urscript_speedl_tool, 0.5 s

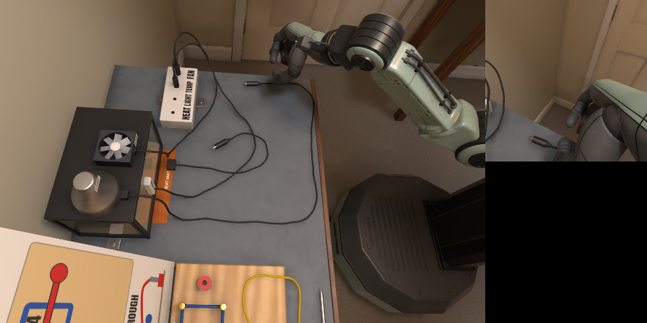R 116 549 496, -42 91 -3, -8 0 100, 9, tips 22 36 129, 24 77 130, 8 53 90, -14 48 79. Camera 1423, 7 90 42, 100 -8 0

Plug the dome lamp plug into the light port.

speedl(in_tool([0.032, -0.003, 0.074, 0.00, 0.00, 0.00]), a=5)
rq_move(235)
set_thumb([0.000, 0.000, 0.000])
set_index([0.000, 0.000, 0.000])
set_middle([0.000, 0.000, 0.000])
set_ring([0.000, 0.000, 0.000])
